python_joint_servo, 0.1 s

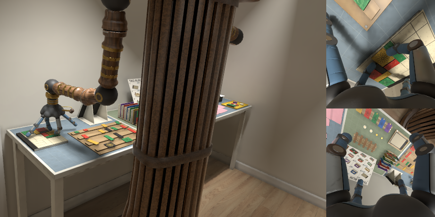R joints 78 77 -90 124 79 -97 -45, 534 -402 1246, 0 0 -100, 0 100 0, 195, tips 0 -110 179, 109 0 179, 0 109 179, -109 0 179. L joints -34 8 59 86 -7 -89 -11, 549 393 821, 0 0 -100, -97 -24 0, 49, tips 0 34 164, 146 0 158, 0 -35 165, -143 0 161. Torso joints 610. Base. Camera -936 681 1470, 77 -56 -29, -56 -82 11
right.servo_j([1.367, 1.348, -1.573, 2.156, 1.383, -1.690, -0.793])
right.gripper.move(0.195)
right.move_thumb(0.000, -0.110, 0.179)
right.move_index(0.109, 0.000, 0.179)
right.move_middle(0.000, 0.109, 0.179)
right.move_ring(-0.109, 0.000, 0.179)
left.servo_j([-0.590, 0.139, 1.032, 1.494, -0.117, -1.560, -0.190])
left.gripper.move(0.049)
left.move_thumb(0.000, 0.034, 0.164)
left.move_index(0.146, 0.000, 0.158)
left.move_middle(0.000, -0.035, 0.165)
left.move_ring(-0.143, 0.000, 0.161)
torso.move(0.610)
base.move(0.000, 0.000, 0.000)

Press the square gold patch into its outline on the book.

left.servo_j([-0.590, 0.138, 1.031, 1.501, -0.116, -1.567, -0.190])
left.gripper.move(0.037)
left.move_thumb(0.000, 0.028, 0.163)
left.move_index(0.147, 0.000, 0.158)
left.move_middle(0.000, -0.031, 0.164)
left.move_ring(-0.146, 0.000, 0.158)
